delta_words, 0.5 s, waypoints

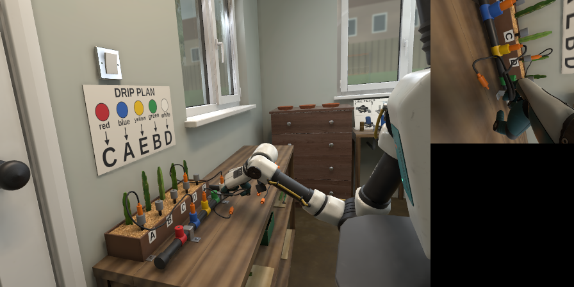R 52 371 910, 7 82 57, -99 0 13, 14, tips 17 27 106, 17 67 108, 6 44 75, -10 40 66, -21 39 59. Base. Camera 409, -1 18 98, 100 8 0

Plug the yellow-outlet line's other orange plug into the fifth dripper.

R left 26 down 15 near 52 tipaway 0 close 1t500500500i500500499m499500500r500500500l500500500 B500500500
